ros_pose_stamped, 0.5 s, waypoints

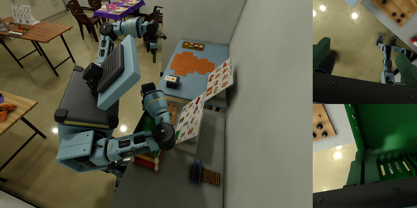R 343 65 293, -1 -1 -100, -44 -90 1, 3. L 412 434 482, 0 0 -100, 0 -100 0, 110. Base. Camera 313 -544 1070, 8 65 -75, 99 -12 0
right_pose: {position: {x: 0.3429, y: 0.0646, z: 0.2926}, orientation: {x: 0.974, y: -0.228, z: -0.003, w: 0.006}}
right_gripper: {position: 0.0027}
left_pose: {position: {x: 0.4124, y: 0.4341, z: 0.4822}, orientation: {x: 1.000, y: 0.000, z: 0.000, w: 0.001}}
left_gripper: {position: 0.1100}
base: {forward: 0.0000, left: 0.0000, turn_left: 0.000}

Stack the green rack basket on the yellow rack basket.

right_pose: {position: {x: 0.3424, y: 0.0639, z: 0.2925}, orientation: {x: 0.974, y: -0.229, z: -0.002, w: 0.005}}
right_gripper: {position: 0.0227}
left_pose: {position: {x: 0.4122, y: 0.4340, z: 0.4825}, orientation: {x: 1.000, y: 0.000, z: 0.000, w: 0.000}}
base: {forward: -0.0001, left: 0.0000, turn_left: 0.000}
